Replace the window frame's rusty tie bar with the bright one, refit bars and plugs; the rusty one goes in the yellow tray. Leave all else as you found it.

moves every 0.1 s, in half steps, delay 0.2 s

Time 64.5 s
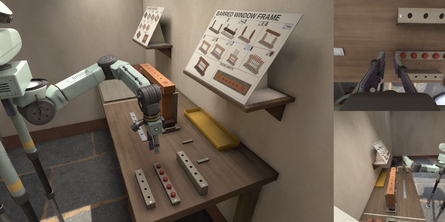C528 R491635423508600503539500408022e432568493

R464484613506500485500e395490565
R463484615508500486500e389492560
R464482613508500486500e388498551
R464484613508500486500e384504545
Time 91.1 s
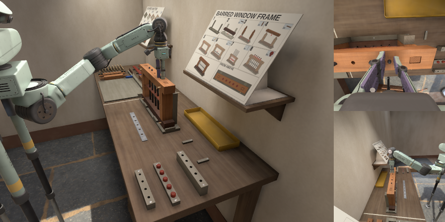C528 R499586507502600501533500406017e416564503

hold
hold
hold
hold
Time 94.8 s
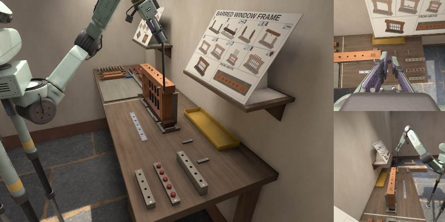C528 R502535455548586516532501405009e419541486

R530558406498496499500e543510470
R530560406e542508466
R530562406499498502500e543508459
R533562405500498500500e546510456
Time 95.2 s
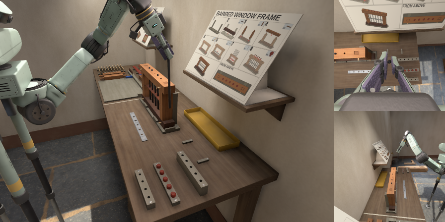C528 R508547435548586517534500406009e427544480

R531560409500498500500e546512452
R529560408500498500500e546514447
R529560408500496500500e545516443
R533560405e544516440
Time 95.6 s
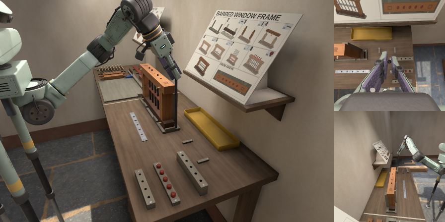C528 R515560416547587518535501406009e437546470

R532558407498498499500e543518438
R532562407498498499500e543524433
R535560411498498499500e540526430
R550560426500498500500e538532429
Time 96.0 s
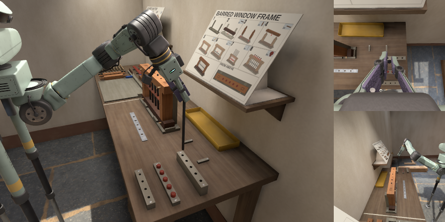C528 R521572397546587519538500407009e446550456

R562558445e533534436
R561546473e523528455
R549528492499500497500
R530512501
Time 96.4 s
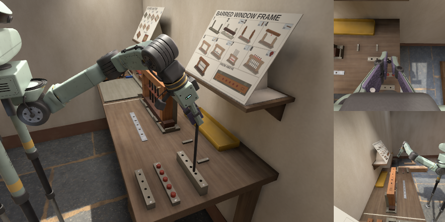C528 R532584385545587520539501408009e453556443

hold
hold
hold
hold
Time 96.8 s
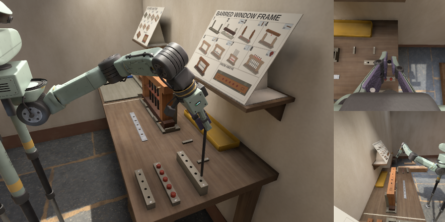C528 R536586385546586519539500408009e454558441

hold
R499498497
R499500493
R498502488
R498502488
R496502488
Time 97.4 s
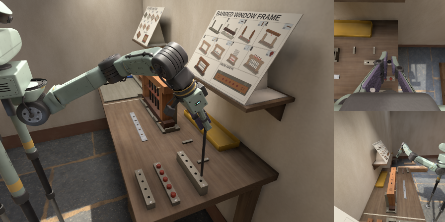C528 R536586384546586519539500408009e454558441

R496502490
R496502490
R499504493
R500506496
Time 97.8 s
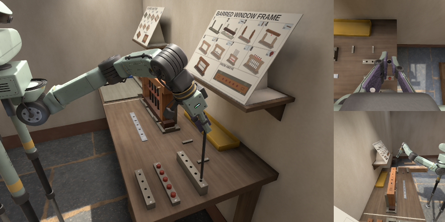C528 R535587382546586519539500408009e455558439

R501508498
R500508500
R500510500
R500512500
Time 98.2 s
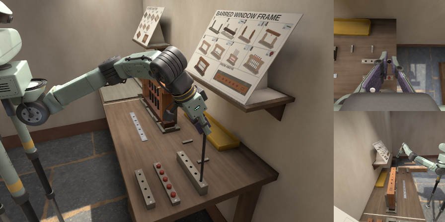C528 R535588381546586519539500408009e455559439

hold
hold
hold
R498500499
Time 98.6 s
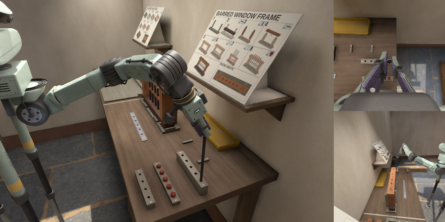C528 R535590381546586519539500408009e455560440

hold
R500508500
R500518500
R500528500
R499530502
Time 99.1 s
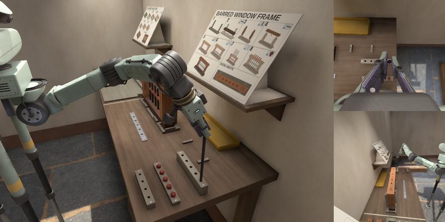C528 R535591381546586519539500408009e456561440

R499526502e501504509
R500520500500500500513
hold
R500504500
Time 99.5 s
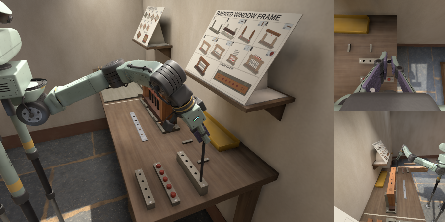C528 R535597381547586520539500408009e456562442

hold
R500500500
R497484501
R497464503
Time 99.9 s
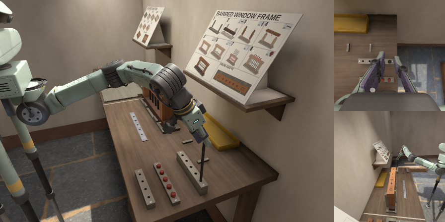C528 R535598381547586519539500408022e456563442

R491454522499498502500
R481458546
R469466576498496504500e476478568
R459472593498496506500e469480587
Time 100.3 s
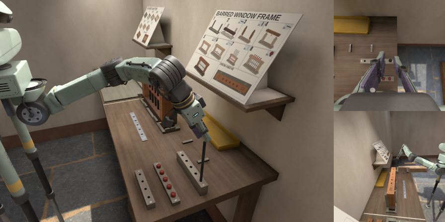C528 R534591384546587520539500408022e454559445

R455476603498494506500e464486591
R453474608498494506500e457488595
R454476606498494506500e453488587
R454476606497494507500e451492582
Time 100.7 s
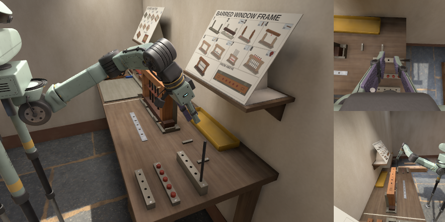C528 R525585403543588520542500409022e447556464

R453476608499494508500e448496578
R454476606500494506500e446498573
R454478606498494506500e443500570
R454478606497494507500e440502566
